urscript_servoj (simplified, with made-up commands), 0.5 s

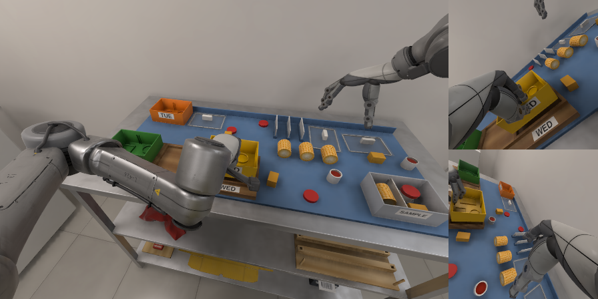R joints 57 86 -35 121 93 -67 17, 589 -326 214, 0 0 -100, 82 57 0, 104, tips 9 -10 133, 25 112 135, 6 113 135, -11 113 131. L joints 73 36 -78 142 24 -104 94, 504 -17 101, 27 -1 -96, -93 27 -26, 0, tips 17 -44 133, 25 -57 135, 6 -60 135, -11 -47 60. Torso joints 639. Base. Head 0 42. Camera 139 -2 494, 74 0 -67, 0 -100 0
right: servoj([0.9899, 1.4977, -0.6130, 2.1196, 1.6211, -1.1731, 0.3047])
right: rq_move(0)
right: set_thumb([0.009, -0.010, 0.133])
right: set_index([0.025, 0.112, 0.135])
right: set_middle([0.006, 0.113, 0.135])
right: set_ring([-0.011, 0.113, 0.131])
left: servoj([1.2663, 0.6201, -1.3620, 2.4745, 0.4183, -1.8218, 1.6463])
left: rq_move(255)
left: set_thumb([0.017, -0.044, 0.133])
left: set_index([0.025, -0.057, 0.135])
left: set_middle([0.006, -0.060, 0.135])
left: set_ring([-0.011, -0.047, 0.060])
set_torso([0.639])
set_base([0.000, 0.000, 0.0000])
set_head([-0.0016, 0.7316])

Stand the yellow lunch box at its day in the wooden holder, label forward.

right: set_middle([0.007, 0.113, 0.135])
left: servoj([1.2359, 0.6334, -1.4085, 2.4761, 0.3249, -1.7732, 1.6213])
left: set_thumb([0.017, -0.080, 0.113])
left: set_index([0.020, -0.037, 0.125])
left: set_middle([0.005, -0.036, 0.119])
left: set_ring([-0.011, -0.046, 0.060])
set_base([0.000, 0.000, -0.0002])
